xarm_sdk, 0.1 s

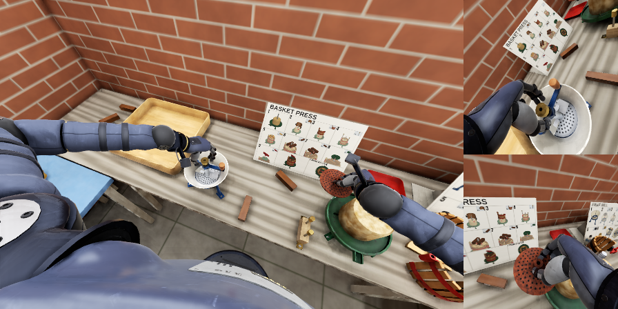R 488 -255 998, 29 30 -91, 72 -69 0, 7, tips 16 32 124, 16 62 125, 7 45 63, -10 43 56, -22 41 51. L 450 236 958, -1 0 -100, -79 62 1, 39, tips 16 -20 124, 24 -74 125, 6 -74 125, -10 -40 66, -21 -39 59. Base. Head 17 55. Camera 119 21 1543, 55 17 -82, 29 -96 0
right.set_servo_cartesian([487.8, -255.3, 998.0, -180.0, -24.8, 46.0])
right.set_gripper_position(60)
right.move_thumb(16.0, 31.9, 124.4)
right.move_index(15.7, 62.5, 125.2)
right.move_middle(6.5, 44.8, 62.9)
right.move_ring(-9.7, 42.7, 56.2)
right.move_little(-21.6, 41.4, 51.0)
left.set_servo_cartesian([449.5, 235.7, 958.0, 179.5, -0.5, -128.1])
left.set_gripper_position(342)
left.move_thumb(15.5, -20.2, 124.3)
left.move_index(23.8, -73.9, 125.0)
left.move_middle(6.4, -73.6, 125.1)
left.move_ring(-10.1, -40.3, 66.1)
left.move_little(-21.2, -39.5, 59.2)
base.move(0.0, 0.0, 0.0)
head.move(17.0, 55.0)

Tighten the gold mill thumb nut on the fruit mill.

right.set_servo_cartesian([487.7, -255.4, 998.5, -180.0, -24.7, 46.1])
right.set_gripper_position(0)
right.move_thumb(17.0, 43.1, 121.3)
right.move_index(17.0, 51.7, 121.8)
right.move_middle(6.5, 44.4, 63.0)
right.move_ring(-9.8, 43.0, 56.1)
right.move_little(-21.1, 41.1, 51.5)
left.set_servo_cartesian([450.6, 236.1, 957.8, 179.5, 0.2, -110.1])
left.move_thumb(15.4, -20.3, 124.3)
left.move_index(24.0, -74.2, 125.5)
left.move_ring(-10.1, -40.5, 65.8)
left.move_little(-21.0, -39.5, 59.2)
base.move(0.0, 0.1, 0.0)
